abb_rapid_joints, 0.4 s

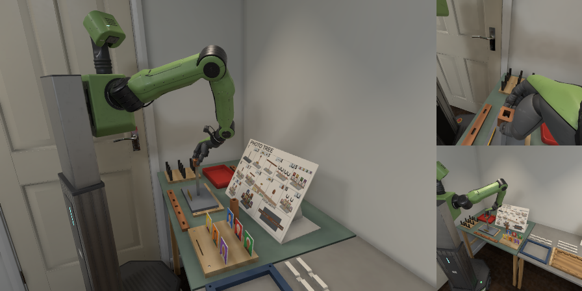R joints -53 125 113 38 84, 315 -238 196, -43 20 -88, 39 92 2, 21, tips 15 28 124, 24 63 125, 7 63 125, -10 37 58. Torso joints 747. Base. Camera -294 -1044 558, 65 71 -28, 73 -68 -3
MoveAbsJ [-52.8,125.5,113.1,38.2,84.2], vmax, fine, tool0;
g_MoveTo 20.6;
Set_thumb [15.0,27.8,124.2];
Set_index [24.3,63.3,125.3];
Set_middle [6.8,63.4,125.1];
Set_ring [-9.8,37.4,58.2];
Set_torso [746.5];
Set_base [0.0,0.0,0.0];

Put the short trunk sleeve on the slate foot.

MoveAbsJ [-53.1,125.1,114.0,35.5,83.5], vmax, fine, tool0;
g_MoveTo 6.0;
Set_thumb [16.9,48.3,117.6];
Set_index [22.6,53.4,122.1];
Set_middle [6.0,52.8,120.9];
Set_ring [-9.8,37.3,58.2];
